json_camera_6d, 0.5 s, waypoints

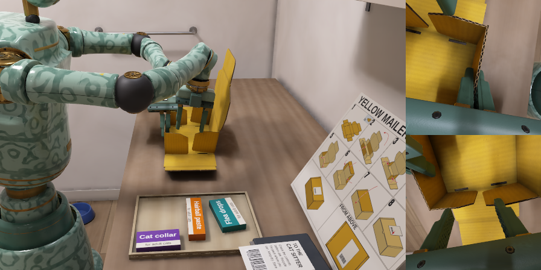R -39 -26 1170, -17 91 37, 98 13 13, 61. L -121 -5 1244, 2 99 -10, -100 2 -6, 3. Base. Camera 542, 1 -92 -40
{"right": {"position": [-0.039, -0.026, 1.170], "rotation": [-0.071, -0.391, 0.918, 0.983, 0.130, 0.132], "gripper": 0.061}, "left": {"position": [-0.121, -0.005, 1.244], "rotation": [0.055, -0.105, -0.993, -0.998, 0.018, -0.057], "gripper": 0.003}, "base": [0.000, 0.000, 0.000]}

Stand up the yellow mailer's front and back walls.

{"right": {"position": [-0.053, -0.016, 1.173], "rotation": [-0.052, -0.392, 0.918, 0.983, 0.141, 0.116], "gripper": 0.062}, "left": {"position": [-0.119, -0.006, 1.244], "rotation": [0.063, -0.106, -0.992, -0.998, 0.022, -0.066], "gripper": 0.000}, "base": [0.000, 0.000, 0.000]}
